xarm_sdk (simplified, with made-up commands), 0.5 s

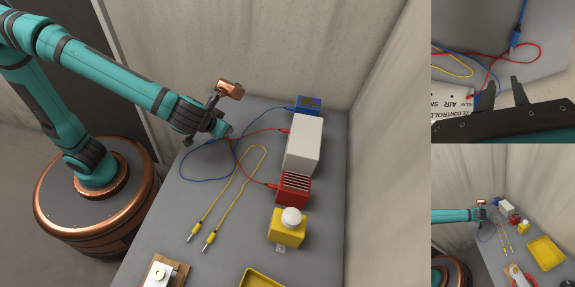R 676 -83 74, 44 47 -77, -73 68 -1, 30. Camera 672 -634 702, -4 61 -79, 100 0 -5
arm.set_servo_cartesian([676.0, -82.5, 74.2, -179.6, 40.0, -133.0])
arm.set_gripper_position(235)

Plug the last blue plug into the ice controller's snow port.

arm.set_servo_cartesian([614.2, -111.7, 61.1, -180.1, 39.9, -113.4])
